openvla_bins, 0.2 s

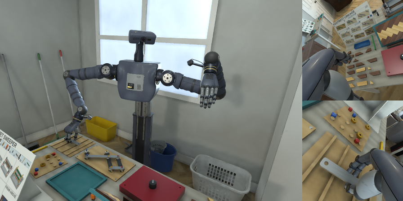R -554 283 1253, -6 95 30, -52 22 -82, 18, tips 15 31 124, 24 63 125, 6 64 125, -10 41 58, -21 40 53. L 248 4 852, -6 95 30, 27 -28 92, 96, tips 15 12 123, 21 -106 124, 4 -106 125, -13 -107 122, -28 -104 102. Base. Camera 718, 6 -95 -30

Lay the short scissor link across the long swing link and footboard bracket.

136 113 119 130 121 126 8 128 128 128 128 128 128 128 128 128 128 129 127 128 129 127 128 128 128 128 128 128 255 128 128 128 128 128 128 128 128 128 128 128 128 128 128 128 128 128 128
